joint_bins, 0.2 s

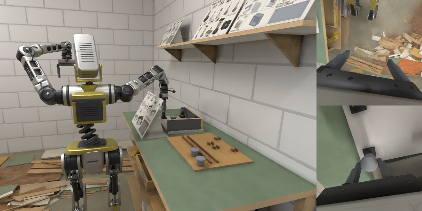R joints -40 127 -4 62 -37 66 67, 417 -594 967, 1 0 -100, -100 8 -1, 48. L joints 154 29 -122 89 -37 99 -132, 374 153 1246, 0 0 -100, 0 100 0, 110. Torso joints 402. Base. Camera -1253 -54 1371, 94 -27 -22, -28 -96 1

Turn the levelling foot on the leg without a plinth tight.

125 136 116 126 147 125 200 101 128 128 128 128 128 128 128 255 128 128 128 128
